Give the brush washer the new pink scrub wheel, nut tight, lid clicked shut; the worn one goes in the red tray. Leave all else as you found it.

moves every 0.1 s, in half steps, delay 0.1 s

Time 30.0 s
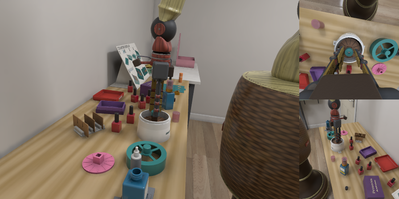C520 R512569412500600500500500400037e546402397

R502498501
hold
hold
hold
hold
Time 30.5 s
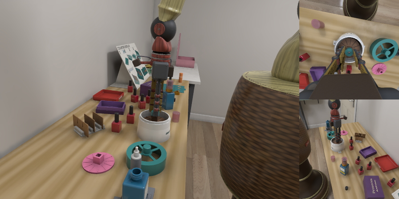C520 R512569412500600500500500400027e546402397

hold
R503496499500474500500
R503496499500430500500
R503496499500394500500
R503496499500382500500
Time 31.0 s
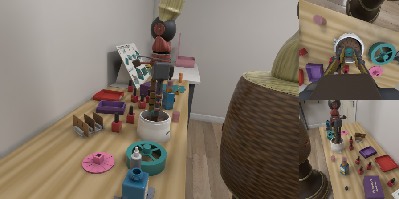C520 R512569412500600500520500402027e546402397

R503496499500380500500
R503496499500380500500
R503496499500380500500
R503496499502380501500
R503494499502378501500
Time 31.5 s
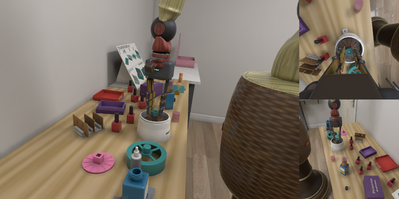C520 R512569413500600500594500467027e546402397

R503494499503378499500
R503494499501380498500
R503494499501380498500
R504494500501380498500
R504494500501380498500
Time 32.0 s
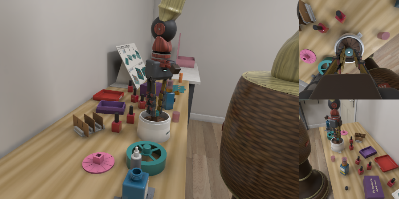C520 R512569412500600500576500565027e547402397

R504494500503380499500
R504494500503378499500
R504494500503378499500
R504494500503380499500
R504494500502380501500
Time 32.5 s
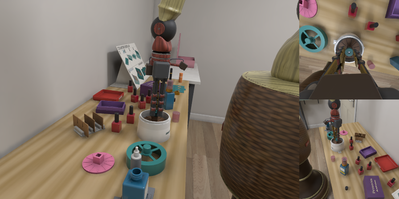C520 R512569412500600500482500598027e547401397

R504492500502380501500
R504492500502380501500
R504492500502378501500
R503492499502378501500
R503492499502380501500
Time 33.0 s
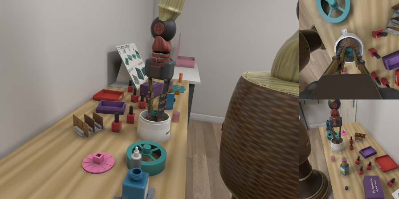C520 R512569412500600499406500534027e547401397

R503492499502404501500
R503492499502448501500
hold
hold
R503492499500500500510
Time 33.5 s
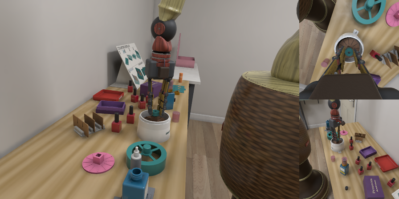C520 R512569412500600500405500470027e547401397

hold
hold
hold
hold
hold
R503498503500508500500
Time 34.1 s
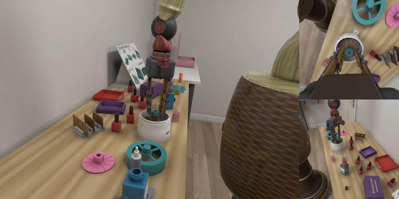C520 R512568412500600500405500470037e547401397

R503498503500548500500
R502498501499590502500
R503498499499614502500
R503496499499620502500
R504496500497622501500
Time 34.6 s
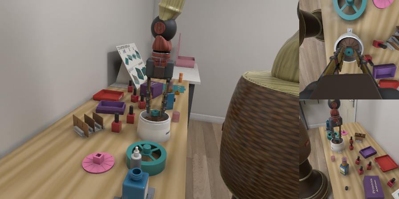C520 R512568412500600500402500520037e547401397

R502498501497620501500
R504498502498620499500
R502498501500620500500
R502498501500620500500
R503498499499620502500
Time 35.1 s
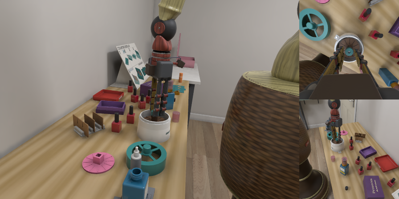C520 R512568412500600500468500595037e547401397

R504496500497620501500
R504496500497622501500
R502498501497622501500
R502498501500620500500
R502498501500620500500
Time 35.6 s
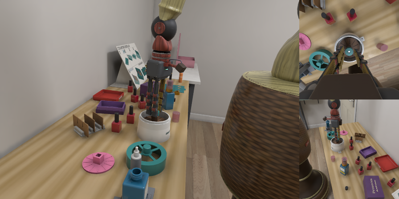C520 R512569412500600500566500575037e547401397

R502496501500620500500
R504498500499620502500
R504498500499620502500
R504498500499620502500
R502496501497620501500
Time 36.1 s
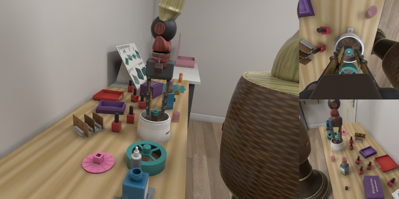C520 R512569412500600500598500481037e547402397

R502496501497620501500
R502498501499622502500
R502498501500620500500
R503498499500612500500
R503496499500574500500
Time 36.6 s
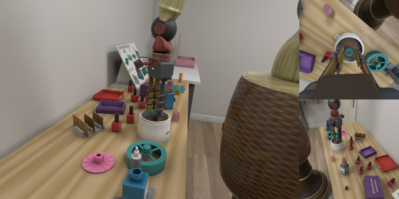C520 R512569412500600500533500405037e547402397

R503498499499532502500
hold
R504498502500500500463
R504496502
hold
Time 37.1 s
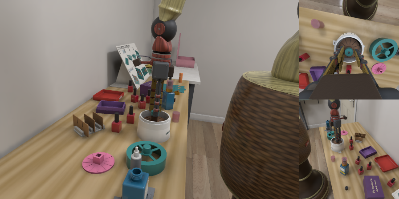C520 R512569412500600500500500400037e547402397

hold
hold
hold
hold
hold
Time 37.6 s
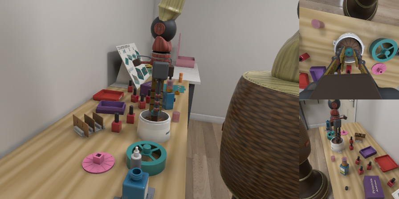C520 R512569412500600500500500400028e547402397

hold
hold
R502496501500492500500
R502496501500454500500
R502496501500410500500
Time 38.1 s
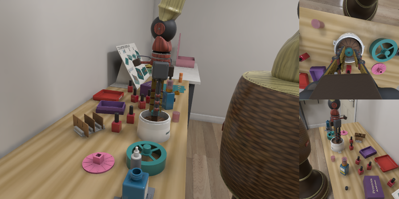C520 R512569412500600500502500400027e547402397

R502496501500386500500
R502496501502380501500
R502496501502380501500
R502496501502378501500
R502496501502378501500
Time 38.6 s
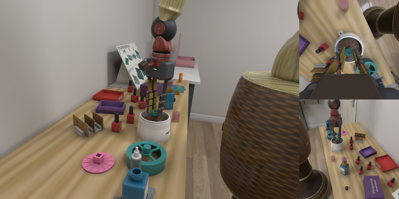C520 R512569412500600500580500439027e547402397

R503496499502380501500
R503494499502380501500
R503494499502380501500
R503494499502378501500
R503494499502378501500
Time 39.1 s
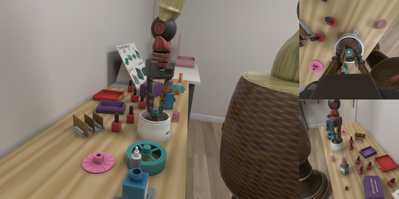C520 R512569413500600500592500538027e547402397

R503494499501380498500
R503494499501380498500
R503494497503380499500
R503494497502380501500
R503494497503380499500e492500503
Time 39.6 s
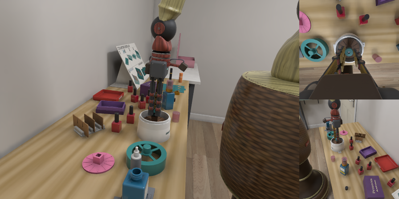C520 R512569413500600500513500599027e547402397

R505494498503378499500
R505492498503378499500
R505492498502380501500
R505492498502380501500
R504492500502380501500
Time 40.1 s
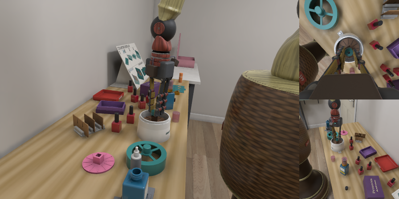C520 R511569412500600500421500561027e546401397

R504492500502378501500
R504492500502386501500
R504492500502426501500
R504492500502468501500
hold
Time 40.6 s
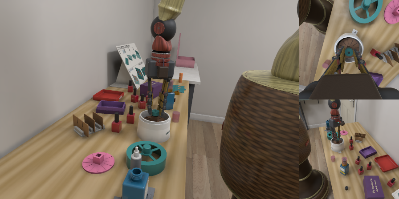C520 R511569412500600500404500473027e547401397

R504492500500500500500
hold
hold
R504492500500502500510
hold
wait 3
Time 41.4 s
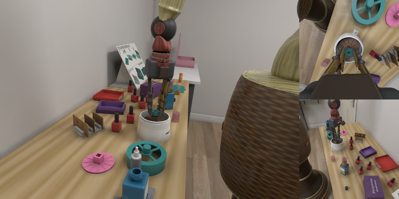C520 R512569412500600500405500470028e547401397

hold
hold
hold
R502498501500524500500
R504498502500568500500
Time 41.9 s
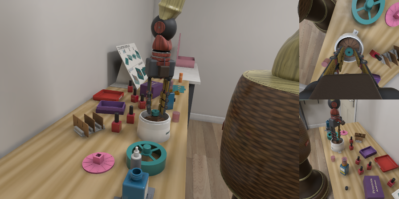C520 R512568412500600500404500471037e547401397

R504498502499604502500
R504496500499620502500
R503496499497622501500
R503496499498620499500
R502498501500620500500
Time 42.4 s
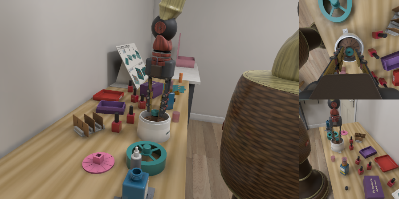C520 R512568412500600500413500550037e547401397

R502498501500620500500
R502498501499620502500
R504498502499620502500
R504498502497620501500
R504498500497620501500
